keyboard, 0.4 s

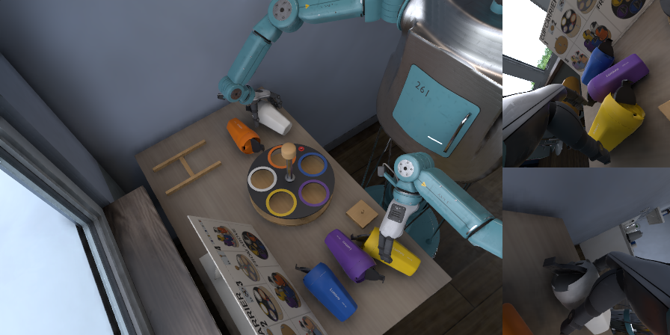R -54 971 867, 22 95 -20, 67 0 74, 96, tips 15 -12 123, 21 106 124, 4 106 125. L 276 910 331, 24 95 -18, 59 0 80, 92, tips 15 7 124, 22 -100 125, 4 -100 125. Base. Camera 1015, -10 83 54, 99 12 0

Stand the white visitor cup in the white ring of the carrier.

R> x21 thumb 0 17 1 index 0 -16 1 middle 0 -15 0 L> x1
